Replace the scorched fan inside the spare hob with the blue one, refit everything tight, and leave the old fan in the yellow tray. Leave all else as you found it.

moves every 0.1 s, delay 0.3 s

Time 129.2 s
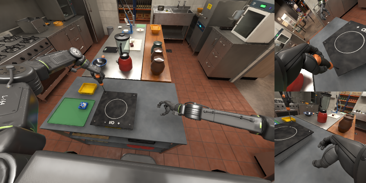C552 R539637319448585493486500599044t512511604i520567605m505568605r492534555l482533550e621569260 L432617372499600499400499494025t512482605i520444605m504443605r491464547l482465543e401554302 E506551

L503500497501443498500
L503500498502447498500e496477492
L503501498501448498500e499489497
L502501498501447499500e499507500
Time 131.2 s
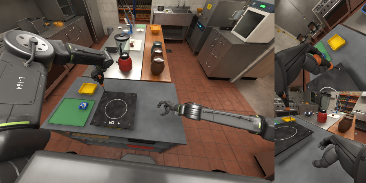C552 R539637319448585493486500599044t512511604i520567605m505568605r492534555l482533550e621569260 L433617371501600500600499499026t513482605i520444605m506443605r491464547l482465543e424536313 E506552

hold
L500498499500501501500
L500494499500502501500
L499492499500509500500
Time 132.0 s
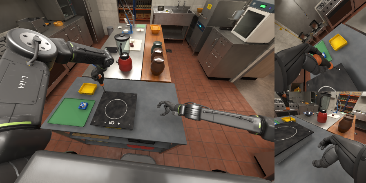C552 R539637319448585493486500599044t512511604i520567605m505568605r492534555l482533550e621569259 L433616371500600500600500500026t514482605i520444605m506443605r491464547l482465543e425534312 E506552

L500499498500570499500e431522465
L500499499501573499500e429535459
L499498499502574499500e435539455
L497497500502573500500
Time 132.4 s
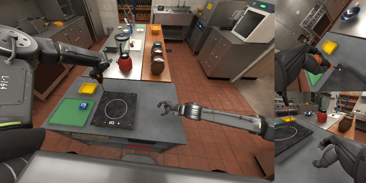C552 R539637318448585493486500599044t512511604i520567605m505568605r492534555l482533550e621569260 L432616371500600499589499454026t514482605i520444605m506443605r491464547l482465543e414532307 E506552

L497497499502571500500e465523468
L498497500502568500500
L498497500502564499500
L498497502502560498500
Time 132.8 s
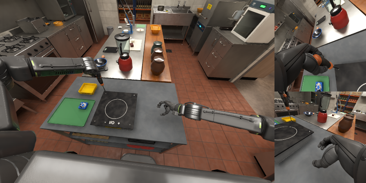C552 R539637319448585493486500599044t512511604i520567605m505568605r492534555l482533550e622569260 L433616371501600497528497404026t514482605i520444605m506443605r491464547l482465543e394542295 E506552

Re499500502 L497497503502560498500e502527504
L499497502502564498500
L500497501501569497500
L502498500501573497500e538521536
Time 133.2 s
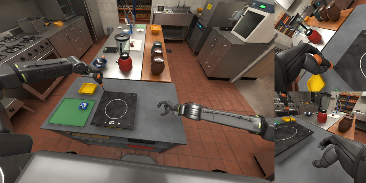C552 R539637319448585493486500599044t512511604i520567605m505568605r492534555l482533550e621569260 L432616371498600497456496410026t514482605i520444605m506443605r491464547l482465543e388546289 E506551

L503498499501567496500
L504498498501557496500e549506540
L502498498501540498500e541499531
L501497498
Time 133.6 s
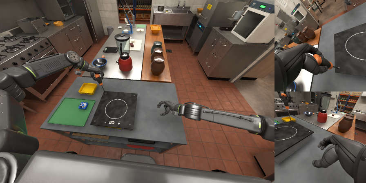C552 R539637319448585493486500599044t512511604i520567605m505568605r492534555l482533550e622569260 L431616372497600498408497461026t514482605i520444605m506443605r491464547l482465543e394555295 E506552

hold
hold
Lt500479494m499509497
hold
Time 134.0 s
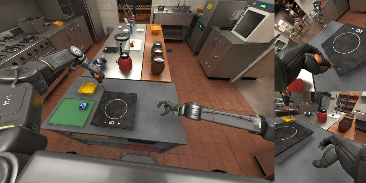C552 R539637318448585493486500599044t512511604i520567605m505568605r492534555l482533550e621569259 L432616371500600500401500512026t514482605i520444605m506443605r491464547l482465543e406556305 E506552

hold
L500499499
L499499498500501500500
L498499498
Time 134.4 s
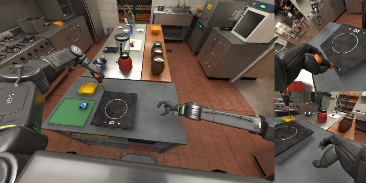C552 R539637319448585493486500599044t512511604i520567605m505568605r492534555l482533550e621569260 L432615372500600500401500514026t513482605i520444605m506443605r491464547l482465543e407556306 E506552

L498500497
L499502498
L500504498
L500504498500497500500
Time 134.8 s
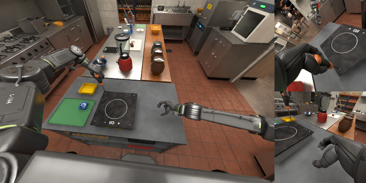C552 R539637319448585493486500599044t512511604i520567605m505568605r492534555l482533550e621569260 L431615371500600500401500515026t512482604i520444605m505443605r491464547l482465543e407556306 E506551

L501503498500493500500e496499498
L501502498500483500500
L502501497500472500500
L503500497500460500500t503479494e466487474
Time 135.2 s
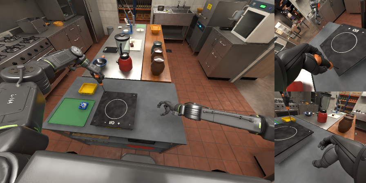C552 R539637319448585493486500599044t512511604i520567605m505568605r492534555l482533550e621569260 L431617371500600500401500515026t512482604i520444605m505443605r491464547l482465543e407556306 E506552

L504500497500450500500
L503500497500443500500
L503500497501440500500
L503500498502441499500
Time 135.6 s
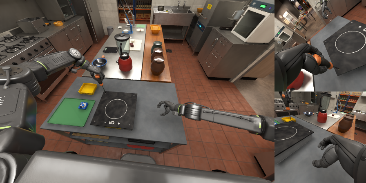C552 R539637319448585493486500599044t512511604i520567605m505568605r492534555l482533550e621569260 L432617371499600499401499489026t512482604i520444605m505443605r491464547l482465543e400554301 E506552

L503500498502445498500e494471490
L502500498502449498500e499479496
L502500497501450498500e499493498
L501500499501447499500e499508500
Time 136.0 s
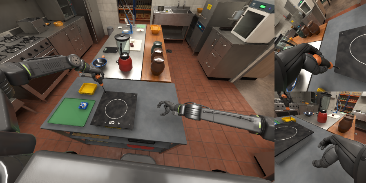C552 R539637319448585493486500599044t512511604i520567605m505568605r492534555l482533550e621569260 L432617372497600498427497432026t513482604i520444605m505443605r491464547l482465543e391546293 E506552

L500500500502443500500
L499499502503439501500
L499499502503438501500
L499500502502437501500e531500530
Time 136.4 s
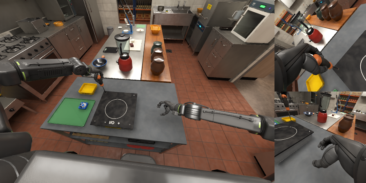C552 R539637319448585493486500599044t512511604i520567605m505568605r492534555l482533550e621569260 L433617370500600497475497403026t513482604i520444605m505443605r491464547l482465543e390542291 E506551

L500500501501437501500
L500500499501437502500e544494535
L500500498500437502500e553486536
L499501498500438502500e562477535
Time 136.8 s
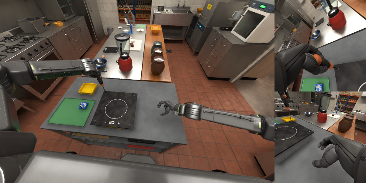C552 R539637319448585493486500599044t512511604i520567605m505568605r492534555l482533550e621569260 L433617371501600499540498409026t513482604i520444605m505443605r491464547l482465543e395545296 E506551

L499500499500442502500e565477531
L499500499500448502500e563482526
L499499500500462502500e548489517
Lt501479494
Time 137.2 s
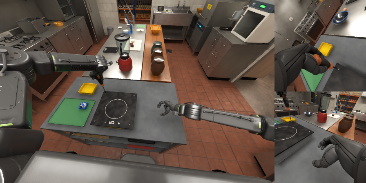C552 R539637319448585493486500599044t512511604i520567605m505568605r492534555l482533550e621569260 L433617371502600500589498455026t513482604i520444605m505443605r491464547l482465543e409541307 E506551

hold
hold
L499500499500499500500
hold
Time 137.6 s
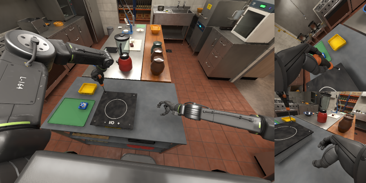C552 R539637319448585493486500599044t512511604i520567605m505568605r492534555l482533550e621569260 L432617371500600500600500500026t513482604i520444605m505443605r491464547l482465543e424535313 E506552

hold
L500497499500501500500
L499493499500504500500
L499492499500512500500
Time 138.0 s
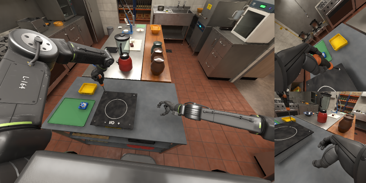C552 R539637319448585493486500599044t512511604i520567605m505568605r492534555l482533550e621569260 L433617371500600500600500503026t513482604i520444605m505443605r491464547l482465543e426535313 E506552

L498493499500523500500
L498496498500540500500
L499498498500555500500e457496480
L500500498500566500500e439511471
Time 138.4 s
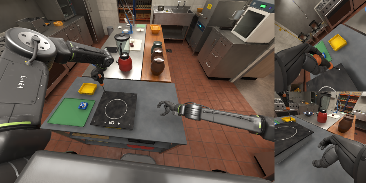C552 R539637318448585493486500599044t512511604i520567605m505568605r492534555l482533550e621569260 L433616371500600500600500498026t513482604i520444605m505443605r491464547l482465543e425534312 E506551

L500500498500571499500e429527463
L499499499501573499500e429539457
L497497499502574499500e439537456
L496496500502572500500
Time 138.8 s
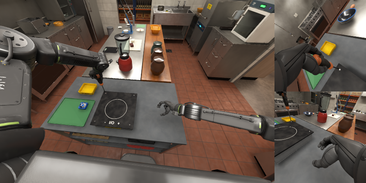C552 R539637319448585493486500599044t512511604i520567605m505568605r492534555l482533550e621569260 L432615371500600499586499448026t513482604i520444605m505443605r491464547l482465543e413532307 E506551

L497497499502571499500e468521469
L498497500502567499500
L498498501502563499500
L497497502503559499500
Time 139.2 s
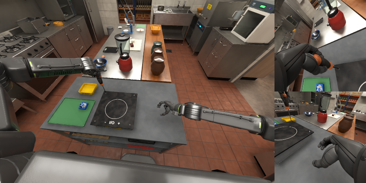C552 R539637319448585493486500599044t512511604i520567605m505568605r492534555l482533550e622569260 L433616371500600497522497402026t513482604i520444605m505443605r491464547l482465543e393542294 E506551

L498497502502561498500i499508498
L499497501502565498500
L500497501501570497500
L502497500501572496500
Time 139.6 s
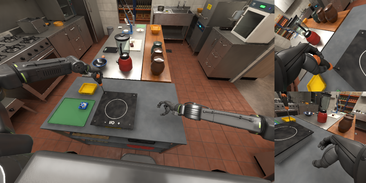C552 R539637319448585493486500599044t512511604i520567605m505568605r492534555l482533550e621569260 L432616371498600497452496412025t513481604i519445605m505443605r491464547l482465543e388547289 E506552

L503498499501564496500
L504499497501552497500e547504539
L502498497501535498500e538494529
hold
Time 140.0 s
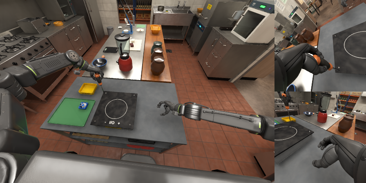C552 R539637319448585493486500599044t512511604i520567605m505568605r492534555l482533550e622569260 L431615372497600498406497467025t513481604i519445605m505442605r491464547l482465543e395555296 E506552

hold
hold
L500499498500501501500
hold
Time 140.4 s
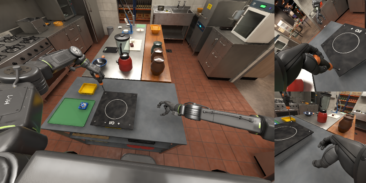C552 R539637318448585493486500599044t512511604i520567605m505568605r492534555l482533550e621569259 L431616371501600500401501513025t513481604i519445605m505442605r491464547l482465543e406555305 E506551

hold
L503499497
L506499494
L506500493m499511496
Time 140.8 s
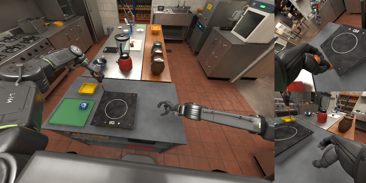C552 R539637319448585493486500599044t512511604i520567605m505568605r492534555l482533550e621569260 L431615372500600500401500515025t513481604i519445605m505442605r491464547l482465543e407555306 E506552

L504501494
L501503496
L500504498500499500500
L501504499500496500500
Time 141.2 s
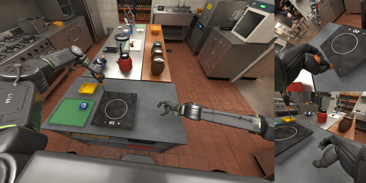C552 R539637319448585493486500599044t512511604i520567605m505568605r492534555l482533550e621569260 L433615371500600500401500515025t513481604i519445605m505442605r491464547l482465543e406554305 E506551

L501503499500491500500
L500502499500481500500
L499501499500470500500
L498501500500458500500e469488476
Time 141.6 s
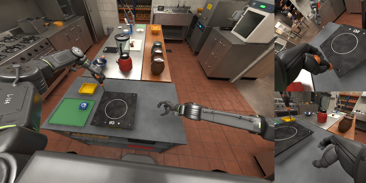C552 R539637319448585493486500599044t512511604i520567605m505568605r492534555l482533550e621569260 L433617370500600500401500514024t513481604i519445605m505442605r491464547l482465543e406555305 E506552

L498501501500448500500
L498501500500442500500
L499502499501439500500
L500501498501442499500
